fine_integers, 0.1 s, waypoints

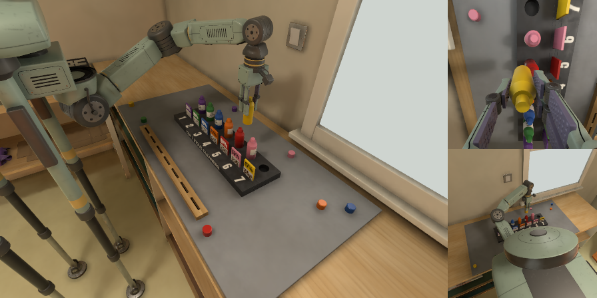R 711 -239 211, 0 1 -100, -100 0 0, 33. Base. Camera 242 -784 606, 43 64 -64, 84 -54 2
71141,-23915,21144,-22207,22201,119,3337,0,0,0

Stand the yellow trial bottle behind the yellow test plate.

69759,-31838,21891,-22160,22236,-13,2813,51,42,-1
